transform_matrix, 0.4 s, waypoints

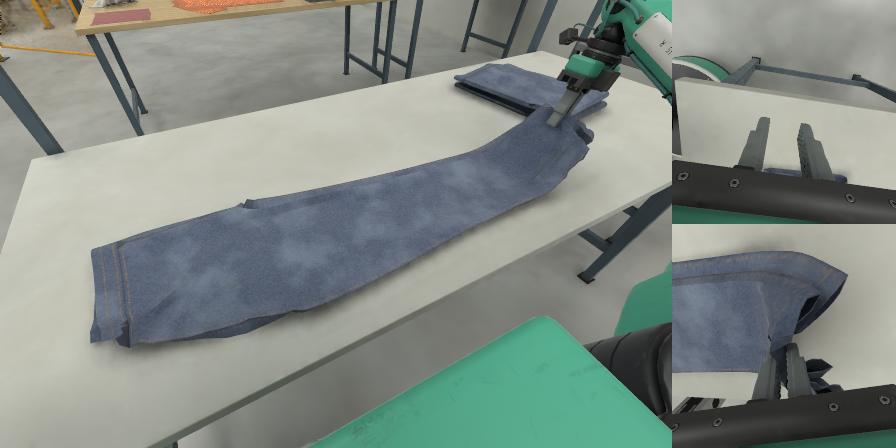R 480 -741 921, 0 23 -97, 1 -97 -23, 7. L 448 369 935, 5 1 -100, 100 1 5, 30. Base. Head -26 46. Camera 126 -36 1242, 63 -30 -72, -43 -90 0
right matrix: 1.000 0.012 0.002 0.480 0.011 -0.972 0.234 -0.741 0.005 -0.234 -0.972 0.921; gripper: 0.007
left matrix: -0.009 0.999 0.049 0.448 1.000 0.008 0.005 0.369 0.005 0.049 -0.999 0.935; gripper: 0.030
base: 0.000 0.000 0.000
head: -0.450 0.800

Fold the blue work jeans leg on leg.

right matrix: 1.000 0.012 0.001 0.478 0.012 -0.987 0.161 -0.697 0.003 -0.161 -0.987 0.966; gripper: 0.005
left matrix: -0.009 0.999 0.049 0.448 1.000 0.008 0.004 0.369 0.004 0.049 -0.999 0.935
